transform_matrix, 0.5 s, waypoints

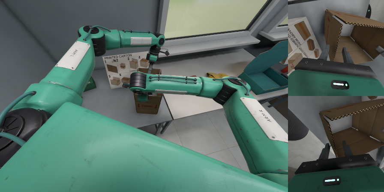R 440 127 1065, 35 -10 -93, 91 27 31, 44. L 664 189 1066, -35 9 -93, -91 -27 31, 44. Base. Camera 123 27 1565, 52 20 -83, 36 -93 0
right matrix: -0.220 0.911 0.348 0.440 0.959 0.268 -0.096 0.127 -0.181 0.312 -0.933 1.065; gripper: 0.044
left matrix: 0.222 -0.912 -0.345 0.664 -0.959 -0.269 0.094 0.189 -0.178 0.310 -0.934 1.066; gripper: 0.044
base: 0.000 0.000 0.000

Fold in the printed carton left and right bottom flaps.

right matrix: -0.218 0.887 0.408 0.454 0.961 0.268 -0.070 0.130 -0.172 0.376 -0.910 1.068
left matrix: 0.218 -0.887 -0.407 0.651 -0.961 -0.268 0.067 0.186 -0.168 0.377 -0.911 1.069
